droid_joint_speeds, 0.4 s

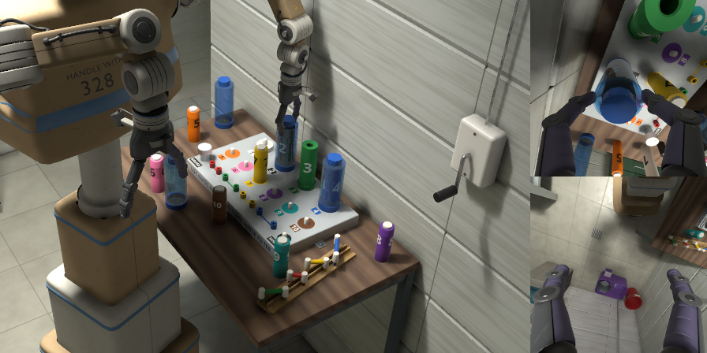R joints 124 22 -103 103 -83 31 79, 367 -180 546, 0 0 -100, 0 100 0, 126, tips 0 -74 146, 0 74 147. L joints -14 91 -49 92 -27 -2 -170, 124 594 185, -1 0 -100, 15 -99 0, 55, tips 0 36 146, 0 -36 147. Torso joints 740. Base. Camera 1145 -931 1410, -46 64 -61, 79 61 4

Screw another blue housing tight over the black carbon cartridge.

[0.00, 0.00, 0.00, 0.00, 0.00, 0.00, 0.00, 0.00, 0.000, 0.000, 0.000, 0.000, 0.000, 0.000, 0.00, 0.00, 0.00, 0.00, 0.00, 0.00, 0.54, 0.66, 0.000, 0.051, 0.011, 0.000, -0.071, 0.018, 0.000, 0.000, 0.000, 0.000]
